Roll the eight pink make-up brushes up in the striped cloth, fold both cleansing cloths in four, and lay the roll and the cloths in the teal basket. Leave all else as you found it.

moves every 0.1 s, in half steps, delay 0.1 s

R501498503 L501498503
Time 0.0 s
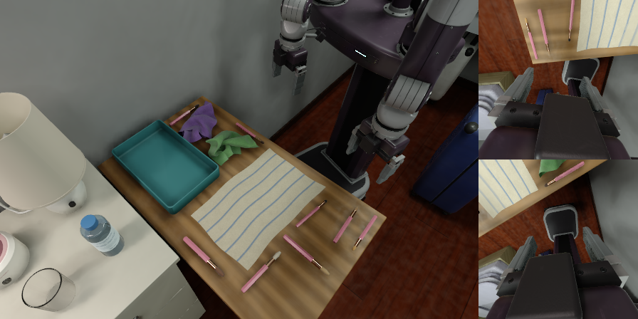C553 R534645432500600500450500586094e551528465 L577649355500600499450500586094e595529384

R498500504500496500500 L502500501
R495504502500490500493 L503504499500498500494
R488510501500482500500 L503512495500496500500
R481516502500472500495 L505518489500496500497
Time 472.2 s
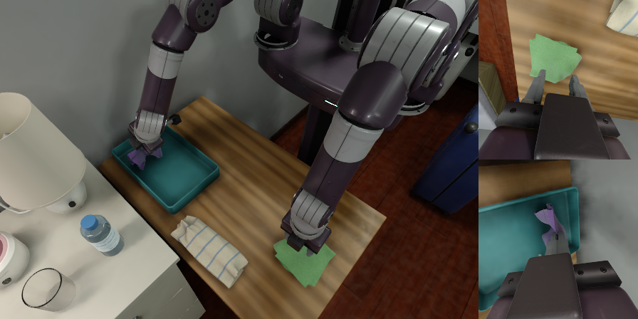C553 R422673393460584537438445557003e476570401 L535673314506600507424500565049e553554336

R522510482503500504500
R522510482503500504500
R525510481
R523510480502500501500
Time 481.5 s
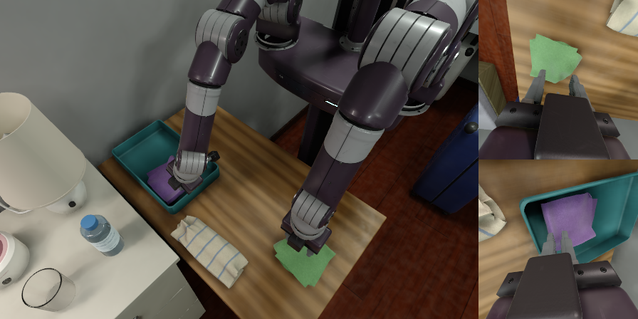C553 R451684366472592526432462563015e489575388 L535674314506600507424500565049e553554336

R500484504483500480500
R497486505483500480500
R495490506483500480500
R494494508483500480500
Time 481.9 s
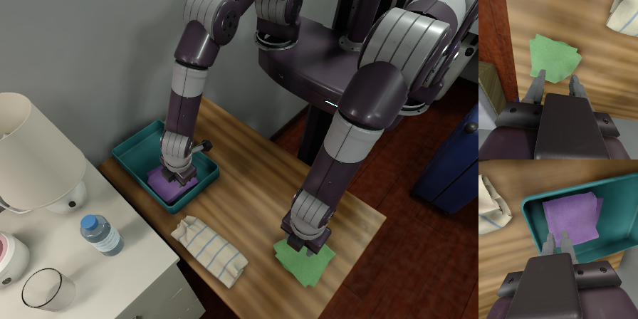C553 R451681367485598514428480566015e484569393 L535673314506600507424500565049e553554336

R492498507483502480500
R492498507486502484500
R495498506490500488500
R496498503492500494500
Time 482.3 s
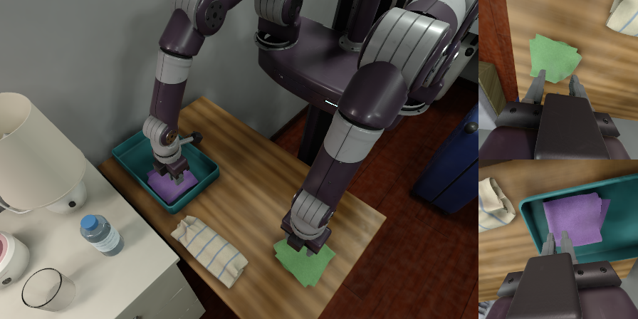C553 R449681368498600502427497568015e478567397 L535673314506600507424500565049e553554336

R499498502
hold
hold
hold
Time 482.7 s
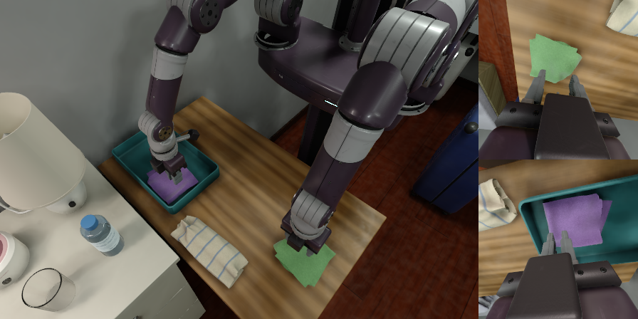C553 R448681368500600500427500568015e477567398 L535673314506600507424500565049e553554336

hold
R502502505500500500497
R501508507500500500495
R499514511500500500495
R498518513500498500497
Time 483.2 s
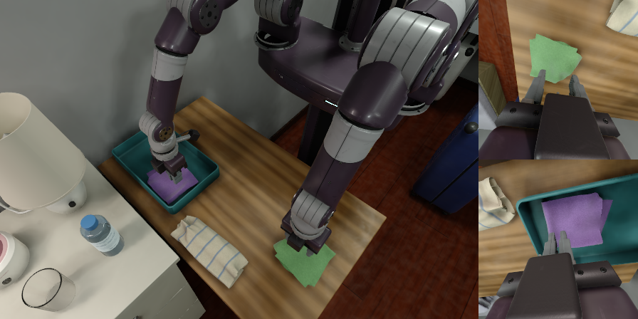C553 R448683369500600500427500568007e477569398 L535673314506600507424500565049e553554336

R499522515500498500497
R499522515
R499522511
R499524506
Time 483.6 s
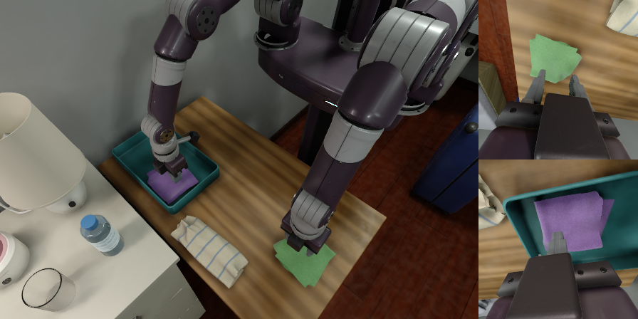C553 R448688372500600500426500568000e475572398 L535673314506600507424500565049e553554336

R500526504
R500524504500500500500
R501518503
R500510500
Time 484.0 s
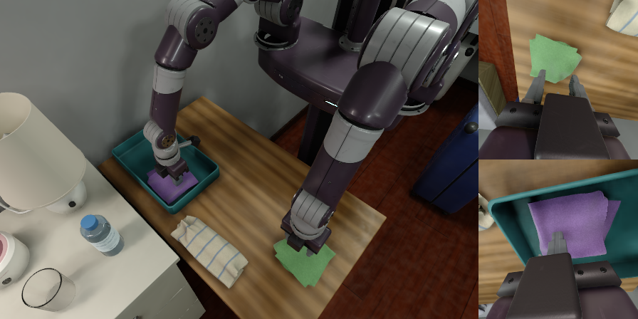C553 R447693372500600500426500568000e474577398 L535673314506600507424500565049e553554336

R500504500
hold
hold
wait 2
R505498498
